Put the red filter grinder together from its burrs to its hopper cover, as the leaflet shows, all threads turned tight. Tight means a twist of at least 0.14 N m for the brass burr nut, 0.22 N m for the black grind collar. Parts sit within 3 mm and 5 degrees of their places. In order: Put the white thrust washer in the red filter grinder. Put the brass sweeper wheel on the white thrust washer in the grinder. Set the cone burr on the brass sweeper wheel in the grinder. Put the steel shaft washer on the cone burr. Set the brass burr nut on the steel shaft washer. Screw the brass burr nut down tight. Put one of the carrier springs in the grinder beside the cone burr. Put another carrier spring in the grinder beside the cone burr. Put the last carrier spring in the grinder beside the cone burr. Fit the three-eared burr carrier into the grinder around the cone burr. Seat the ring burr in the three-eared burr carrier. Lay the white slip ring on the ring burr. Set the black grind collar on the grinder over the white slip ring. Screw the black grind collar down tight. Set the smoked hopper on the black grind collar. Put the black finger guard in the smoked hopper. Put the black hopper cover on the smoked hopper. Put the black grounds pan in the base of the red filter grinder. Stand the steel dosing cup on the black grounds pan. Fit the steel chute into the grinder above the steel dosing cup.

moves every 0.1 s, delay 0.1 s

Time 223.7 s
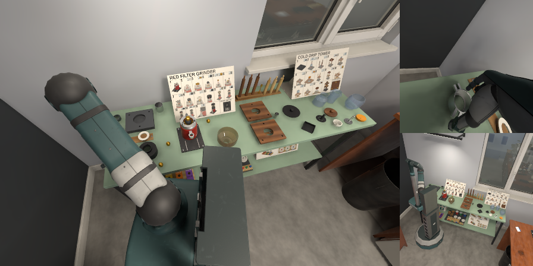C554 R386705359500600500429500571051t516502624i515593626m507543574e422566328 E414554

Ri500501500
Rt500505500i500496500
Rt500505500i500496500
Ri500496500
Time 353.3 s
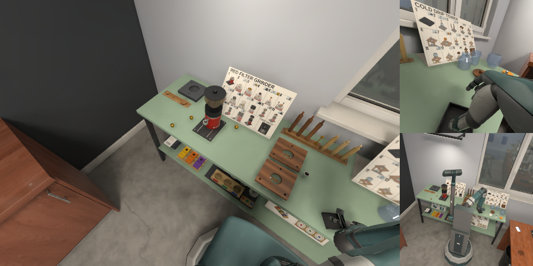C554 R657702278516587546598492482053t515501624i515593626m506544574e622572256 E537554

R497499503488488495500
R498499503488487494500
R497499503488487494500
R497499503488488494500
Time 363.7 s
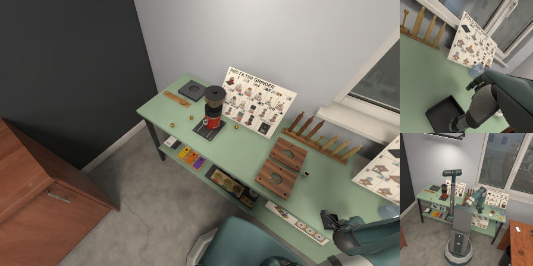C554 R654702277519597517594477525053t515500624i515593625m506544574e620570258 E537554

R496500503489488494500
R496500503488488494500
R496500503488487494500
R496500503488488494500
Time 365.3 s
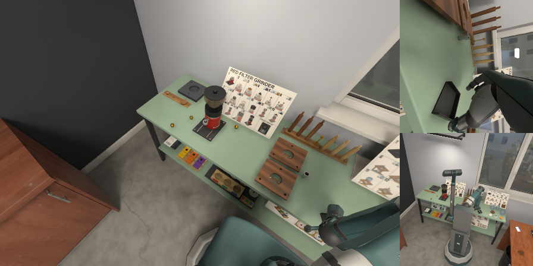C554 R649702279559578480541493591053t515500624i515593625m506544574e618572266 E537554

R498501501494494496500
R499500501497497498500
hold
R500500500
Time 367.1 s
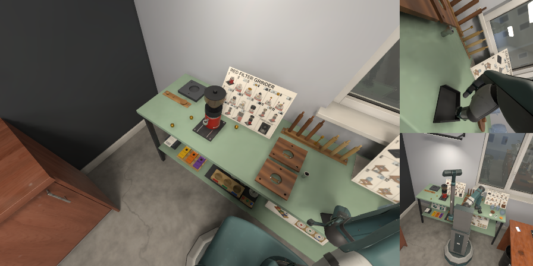C554 R651702278540591486563484576014t515526624i515567626m506544574e617570263 E537554

R504501498510512507500t501508499i501494499m500500499
R504500498510512507500t500501501i499504501m500500502
R503500497510513507500t500502500i500498500m499500500
R503500497510513507500t499498501i499504501m500500501
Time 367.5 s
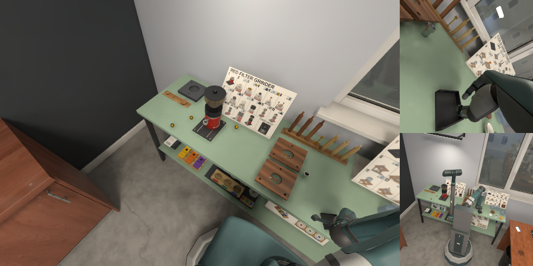C554 R652703278528596494578481560007t516531624i516561624m507544573e618569261 E537554

R504500498510513507500
R504500498510513506500
R503501497510513506500
R503501497510513506500
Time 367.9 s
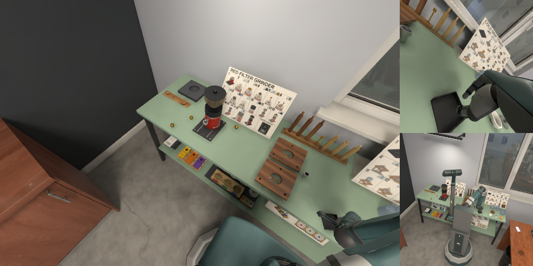C554 R653703277517598505590482541011t515529624i515565625m507544574e618568259 E537554

R504501497510513506500
R503501497510513506500
R503501497509513506500
R503500497509513506500
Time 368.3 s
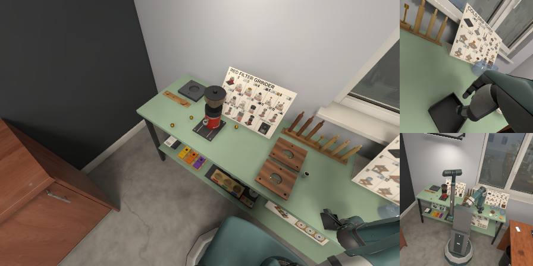C554 R654704277510598518597486520011t515528624i515565625m507544574e619568257 E537554

R502501497510513506500
R502501497509513506500
R503501497509512505500
R502501498507510504500
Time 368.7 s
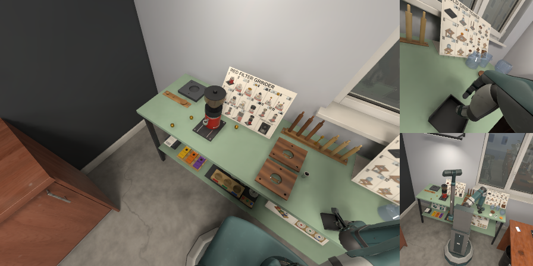C554 R655704276506595530600494499011t515528624i515565625m507544574e620568256 E537554

R501501498505507503500
R501500499503504502500
R501501499
R500508500
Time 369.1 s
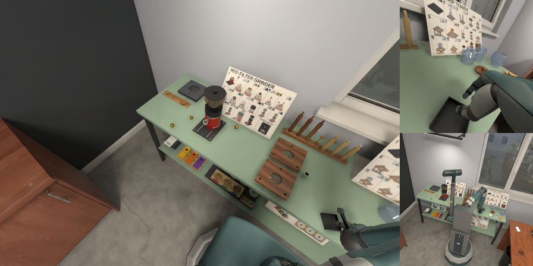C554 R655704276505592538599500487011t515528624i515565625m507544574e620569255 E537554

R500514500
R500510500
hold
R500500499
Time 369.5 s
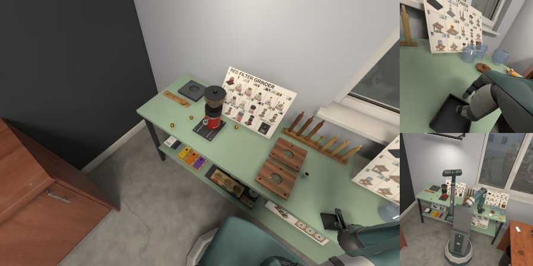C554 R655708276505592538599500487011t515528624i515565625m507544574e622572256 E537554

Rt500506500i500495500
hold
Rt500506500i500495500
Rt500505500i501495500
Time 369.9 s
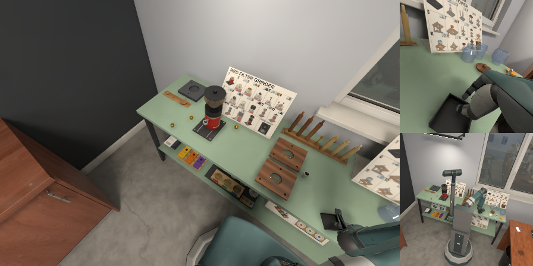C554 R655708276505593538599500487005t515532625i515562626m507544574e622573256 E537554

Rt500505500i501495500
Rt500505500i501495500
Rt500505500i500495500
Rt500505500i500495500
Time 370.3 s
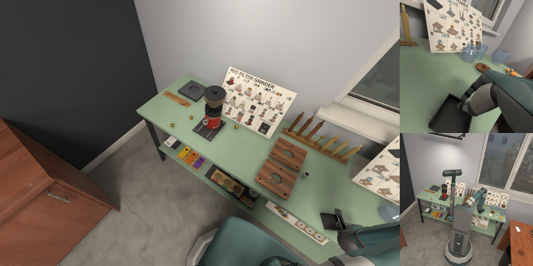C554 R655708276505593538599500487000t515537625i516557626m507544574e622573256 E537554

Rt500503499i500497499
Rt501508496i502491496m500500498
Rt502514494i503485493m500500497
Rt502516493m500500497
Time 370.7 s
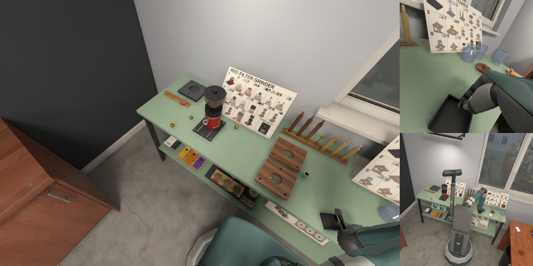C554 R655708276505593538599500487000t515539625i516553626m507544574e622573256 E537554

Rt501517494i502485494m500500497
R499500499502502500500t501516494m500500497
R499500498505505499500t502515495m500500497
R499500497507507498500i503484493m500500497
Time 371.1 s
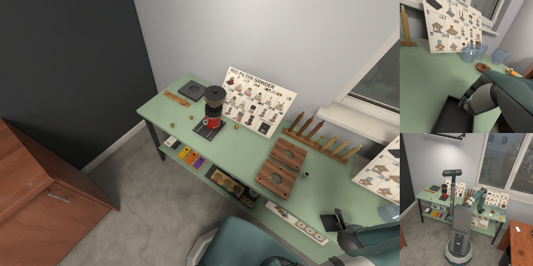C554 R655708276505592539599500486000t514541624i516554626m507544570e623573256 E537554

R498501496509509498500
R498502496509509498500m500500497
R498501497509508498500
R499501497507506498500m500500497
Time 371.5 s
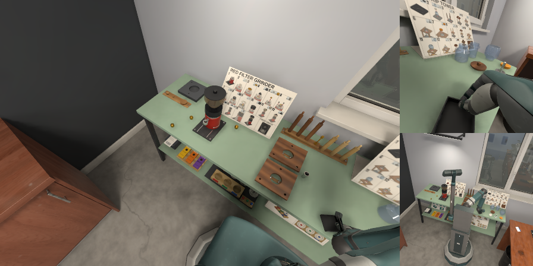C554 R655708275513587548597500474000t515541624i516553625m507544567e625576255 E537554

R499501498506505498500t502511496i502488495
Rt501504499i501496499m500500501
Rt500499500i500501500
Rt500496500i500503500
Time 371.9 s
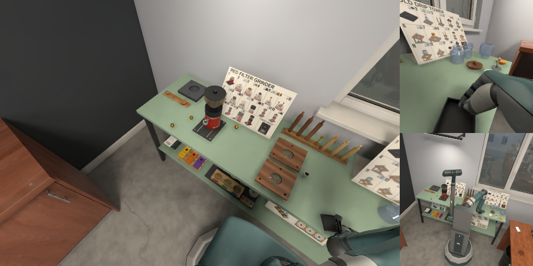C554 R655708274519582554594500467000t515541624i516554626m507544564e626579255 E537554

Rt500495500i499504500
Rt501490500i499508499m500499503
Rt501492500m500498504
Rt500495500i499504500m500498504
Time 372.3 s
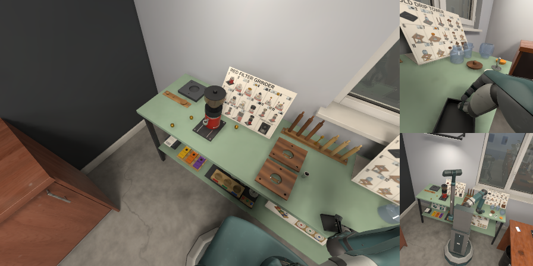C554 R655708274519582554594500467000t515536624i516558626m507544567e626580255 E537554

Rm500499503
Rm500500502
R500498500t500494500i500506500m500500502
R500490500t500482500i500518500
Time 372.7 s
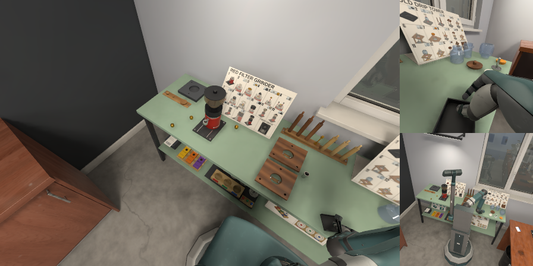C554 R655708274519582554594500467007t515531624i515563626m507542571e626580255 E537554

R500482500499499499500t500471500i499529500m499501502
R499484500495495498500t500475500i500524500
R498492501491492497500m500502502
R498497503490489496500m500501501
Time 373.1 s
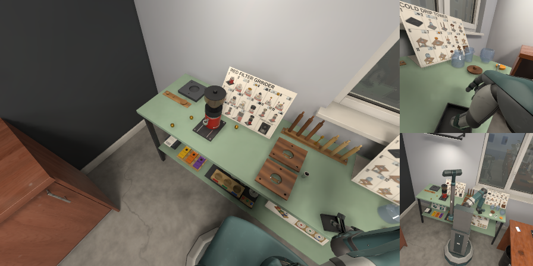C554 R655702274518584551596496472048t515504625i515591626m506543573e624574254 E537554

R498499504489488495500
R498499503488488495500
R498499503488488495500
R497499503488487495500
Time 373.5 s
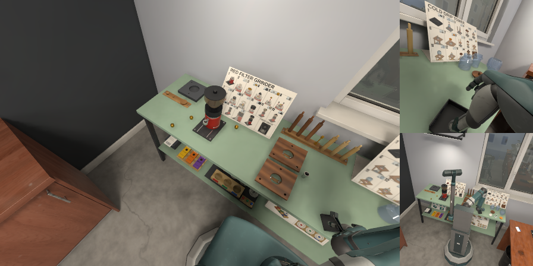C554 R654702274517591539599486491053t515500624i515593626m506543574e622572255 E537554

R497499503488487495500
R497499503488488495500
R497500503488488495500
R497500503488487495500
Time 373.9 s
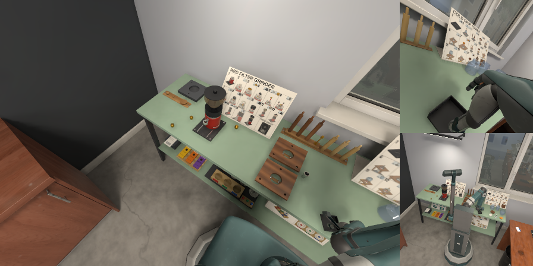C554 R652702275518595525597478513053t515500624i515593626m506543574e621571257 E537554

R497500504488487495500
R497499503488488495500
R497499503488488495500
R496500503488488494500
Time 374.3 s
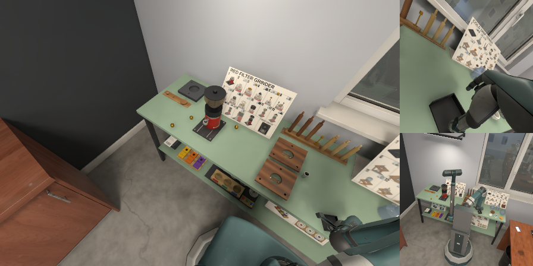C554 R651702276522597510590475535053t515500624i515593626m506543574e620570258 E537554

R496501503489488494500
R496501503488488494500
R496500503488487494500
R496500503488488494500
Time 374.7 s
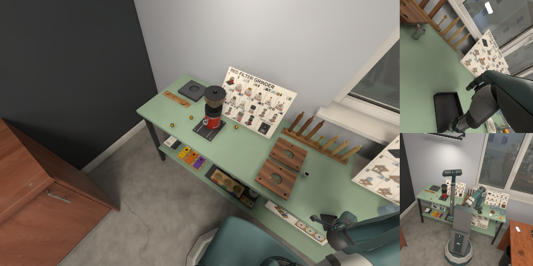C554 R650702276530595498579476556053t515500624i515593626m506543574e619570260 E537554

R497500503489488494500
R497500503489488494500
R496501502488488494500
R496501502488488494500
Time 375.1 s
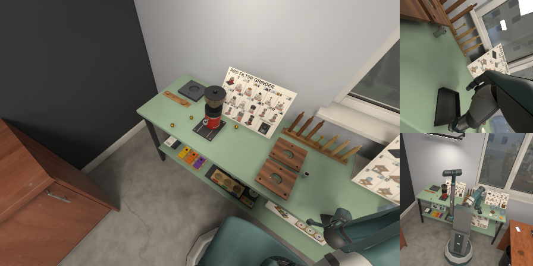C554 R649702277540591488565480573053t515500624i515593626m506543574e618570262 E537554

R496501502488488494500
R495501502489488494500
R495501502489488493500
R496501502489488493500
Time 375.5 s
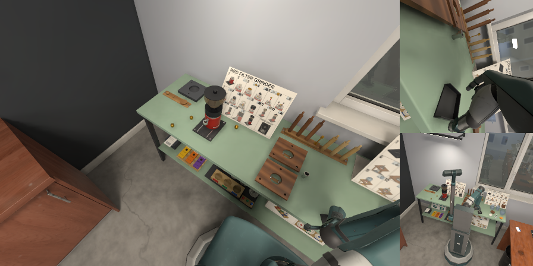C554 R647702278552583481549489586053t515500624i515593626m506543574e618571265 E537554

R496501501489489494500
R497501501491491495500
R498501501494493496500
hold
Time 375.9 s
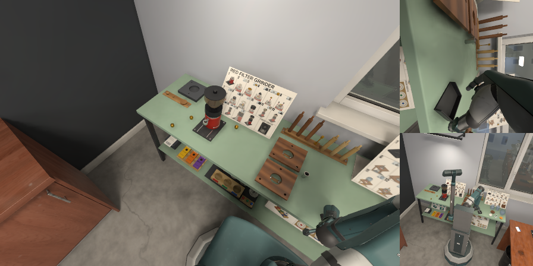C554 R646702278562575478535499594053t515500624i515593626m506543574e617572267 E537554

R500500500499499499500
hold
hold
R501499500503503502500t500506500i500496500
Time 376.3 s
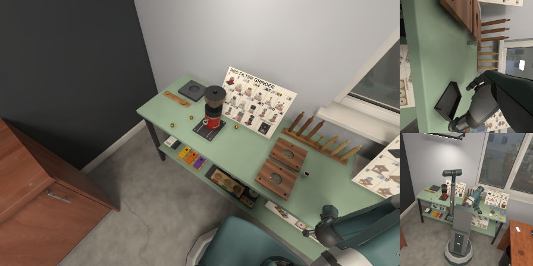C554 R646702278564574478533500594053t515500624i515593626m506543574e617573267 E537554

R502499499506506505500t500512500i500490500
R503500499508509506500t500512500i500490500
R504500499509510507500t500511500i500490500
R504499498510511508500t500511500i500489500
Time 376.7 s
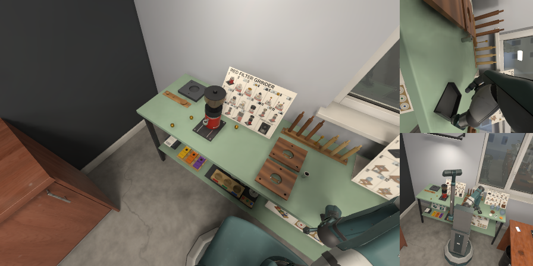C554 R647702278556580479542494590038t515511624i515583626m506543574e617572266 E537554

R504499498510512508500t500510500i500489500
R504500498510512507500t500509500i500488500
R505500498511512507500t500509500i500493500
R505500498511512507500t501504500i500493500
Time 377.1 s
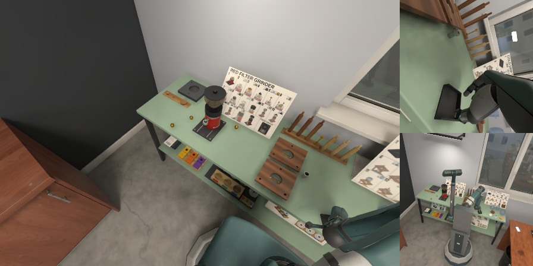C554 R648703277543589483559487580020t515522624i515570626m506543574e617570264 E537554

R504499498510512507500t501503500
R504500498510512507500i500496499
R504500498510512507500t501507499i501492498m500500499
R504500497510513507500t500502500i500500499m500500501
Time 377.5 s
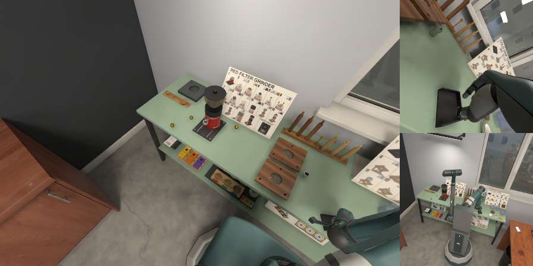C554 R650703277531595491574482565013t515526624i515565625m506543574e618569262 E537554

R504500497510513506500
R504500498510513506500i499504501m500500501
R504500498510513506500
R504501497510513506500
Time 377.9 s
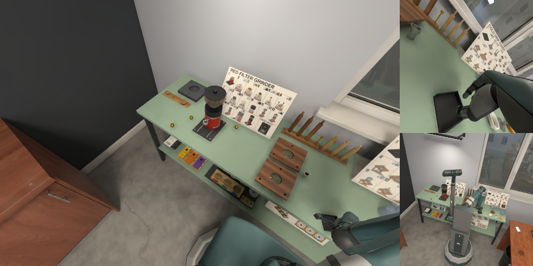C554 R651703276520598501587482546011t516528624i515565625m506543575e618568259 E537554

R504501497510513506500
R503500497510513506500
R503500497510513506500
R503501497510513506500
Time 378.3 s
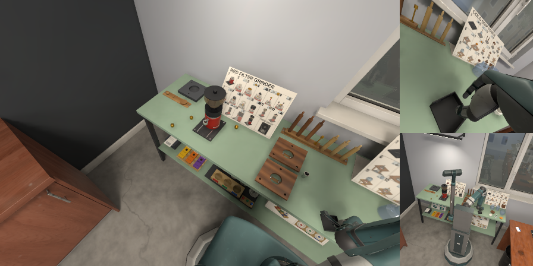C554 R652703276512598514595485526012t516528625i515566626m506543575e619568257 E537554

R503501497510513506500
R503501497510513506500
R504501497510513505500
R503501497509512505500
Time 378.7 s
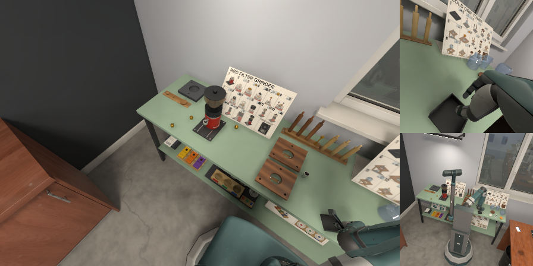C554 R653704275507596527600491504012t516528625i515566626m506543575e620568256 E537554

R503501497509512505500
R502501497507510504500
R501501498505507503500
R501501499503504502500
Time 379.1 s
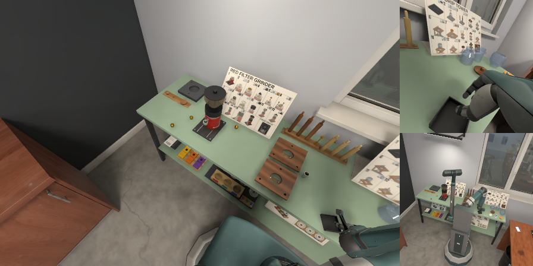C554 R654704274506593537599499487012t516528625i515566626m506543575e620569255 E537554

R501502499
R500508499
R499513500
R500510500
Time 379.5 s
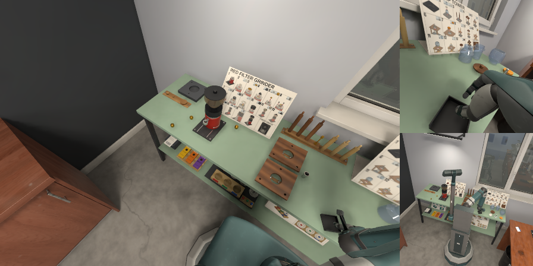C554 R654706274506592539599500485012t516528625i515566626m506543575e622570255 E537554

hold
hold
Rt499506500i500495500
hold
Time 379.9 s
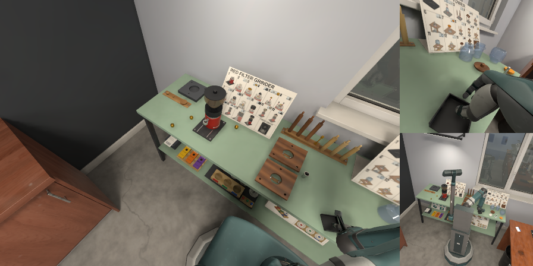C554 R655708274506592539599500485012t515528625i515565626m506543575e623573255 E537554

Rt500506500i501494500
Rt500505500i501494500
Rt500505500i500494500
Rt500505500i500494500
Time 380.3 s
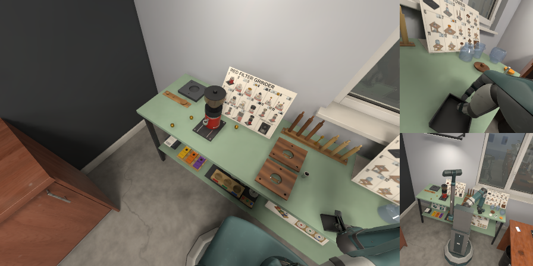C554 R654708274506592539599500485001t515535625i516558626m506543575e623573255 E537554

Rt500505500i501494500
Rt500505500i501495500
Rt500503499i501496499
R499501499502502499500t501508497i502490496m500500497
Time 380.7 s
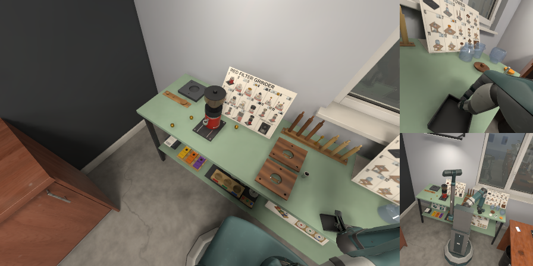C554 R654708274506592539599500485000t515539625i517554626m506543575e623573255 E537554

R499501498505505499500t501515494i502486494
R499501497507507499500t502518493i502487494m500500497
R499501496509509498500i502489495m500500497
R498501496510509497500t502517493m500500497
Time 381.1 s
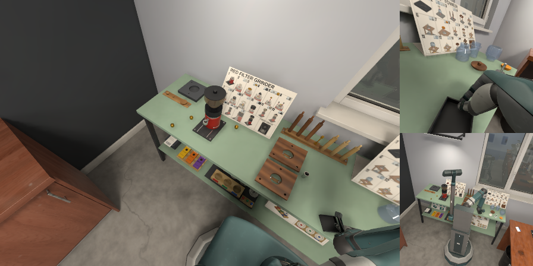C554 R654708274511589545597500477000t515538625i517550625m506543572e624575255 E537554

R498501497509508497500m500500497
R498501497507506498500i501486493m500500497
R499501498506505498500t502511496i501489495
R499501499t501503499i501496499m500500501
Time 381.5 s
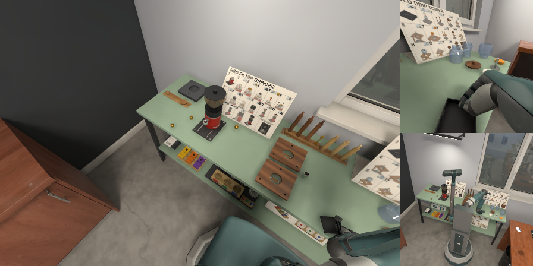C554 R654708272519582554594500466000t514541623i516553625m506544568e626579254 E537554

Rt501499500i501501500
Rt501496500i501503500
Rt500495500i500504500
Rt501490500i499510499m500500503
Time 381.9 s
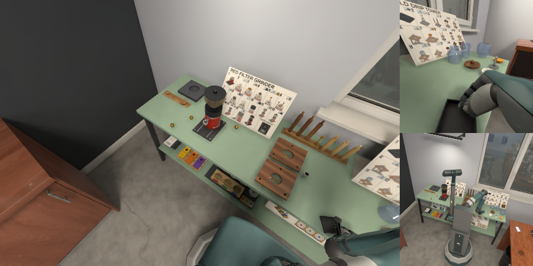C554 R654708272521581555594500465000t515538624i518555626m506543569e627580254 E537554

Rt500493501i498508500m500500504
Ri498505500m500500502
R500498500t500494500i499506500m500500502
R500489500t500483500i499516500m500500502
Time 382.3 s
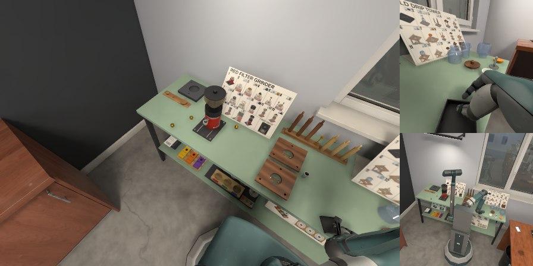C554 R654708272521581555594500465008t515530624i516563626m506543572e627581254 E537554

R500481500499499499500t500472500i499528500
R499485501495495498500t500475500i499525500
R499493502491492497500
R499497503489490497500
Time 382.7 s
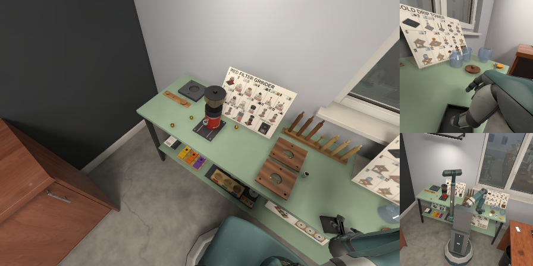C554 R654702273520583552595496470047t515504625i515590626m506543574e624575254 E537554

R498499503488488496500
R497499503488488495500t500499500
R497499503488488495500
R497499503487488495500
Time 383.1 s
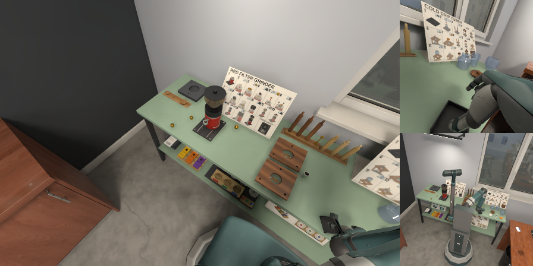C554 R653702273518590540598486488053t515500624i515593625m506543574e623572255 E537554

R497499503487487496500
R497499503488488496500
R497500503488488495500
R498500504488487495500
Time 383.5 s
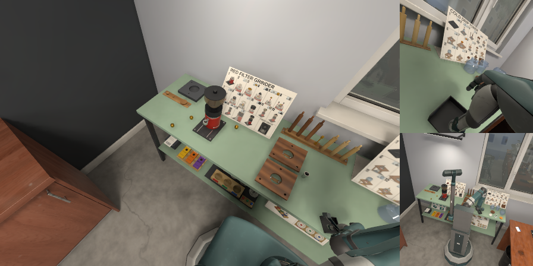C554 R651702274518595526597479510053t515500624i515593625m506543574e621571256 E537554

R498499504488488495500
R497499503488488495500
R496500503488488495500
R497500503488488495500
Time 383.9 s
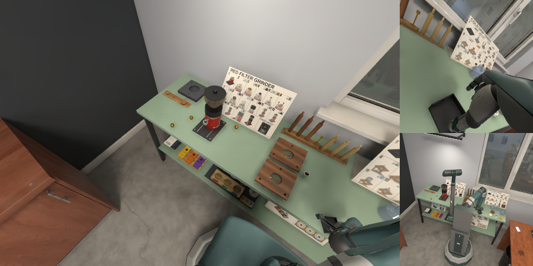C554 R650702274522597511591476532053t515500624i515593625m506543574e620570258 E537554

R497500503488488495500
R496500503488487494500
R496500503488488494500
R496501503489488495500
